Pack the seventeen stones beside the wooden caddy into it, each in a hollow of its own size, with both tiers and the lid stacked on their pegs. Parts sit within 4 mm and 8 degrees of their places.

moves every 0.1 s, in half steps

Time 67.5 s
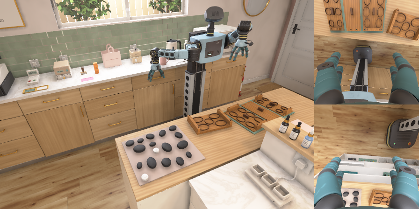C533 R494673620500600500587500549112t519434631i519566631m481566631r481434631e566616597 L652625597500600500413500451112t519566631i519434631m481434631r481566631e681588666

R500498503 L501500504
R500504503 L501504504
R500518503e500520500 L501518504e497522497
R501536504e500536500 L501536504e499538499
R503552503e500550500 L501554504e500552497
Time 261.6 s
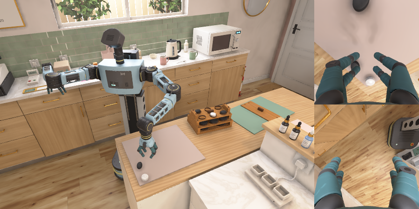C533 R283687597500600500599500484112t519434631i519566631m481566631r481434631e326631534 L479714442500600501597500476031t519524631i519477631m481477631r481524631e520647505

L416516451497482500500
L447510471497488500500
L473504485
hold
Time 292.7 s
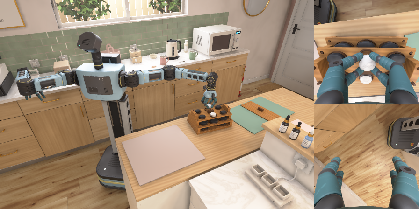C533 R249687576500600500599500485112t519434631i519566631m481566631r481434631e292631513 L590696541500600500596500528012t520513628i519485629m481486629r481518630e519640569

hold
hold
hold
hold
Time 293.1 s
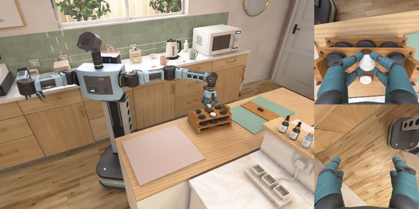C533 R249687576500600500599500485112t519434631i519566631m481566631r481434631e292631513 L590696541500600500596500528012t520514629i519486629m481485629r481518630e519640569

hold
L497506500
L496514501499500499500
L496520501
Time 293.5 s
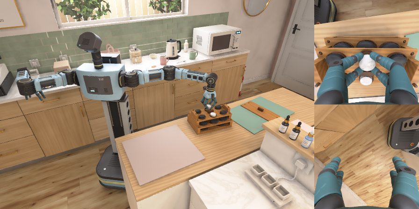C533 R249687576500600500599500485112t519434631i519566631m481566631r481434631e292631513 L590697541500600500596500528012t520514629i519486629m481485629r481518630e519640569

L497520503
L499516501
L500510500
hold
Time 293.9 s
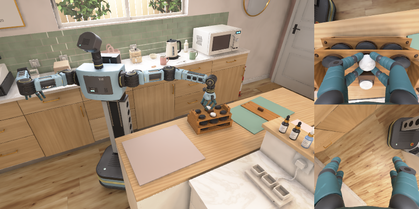C533 R249687576500600500599500485112t519434631i519566631m481566631r481434631e292631513 L590700541500600500596500528012t520514629i519486629m481485629r481518630e518641569

Lt498492497i500516493
Lt498496499i500510496m500511496r500486495
Lt498503501i500499500m500500499r500497499
Lt498509503i500492502m500492502r500505501
Lt498509502i500491502m500491502r500506501
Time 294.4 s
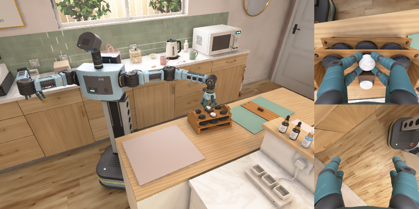C533 R249687576500600500599500485112t519434631i519566631m481566631r481434631e292631513 L590700541500600500596500528020t520518630i519482630m481482630r481519631e518641569

L499502501t499507501i500492501m500493501r500506500
Lt500503500i500496500r500505500
L499500501t499500500i500499500m500499500r500501500
Lt500499500
Li500501500m500501500
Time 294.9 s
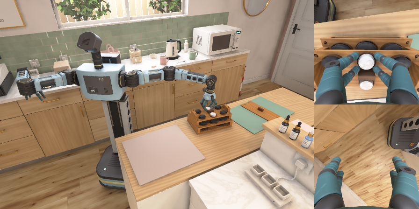C533 R249687576500600500599500485112t519434631i519566631m481566631r481434631e292631513 L589700541500600500596500528032t519524631i519476631m481476631r481524631e518642570

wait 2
L500484500
L499468499t500499500i500502500m500501500r500499500
L494446492500498500500i500501500
L489432477500494500500
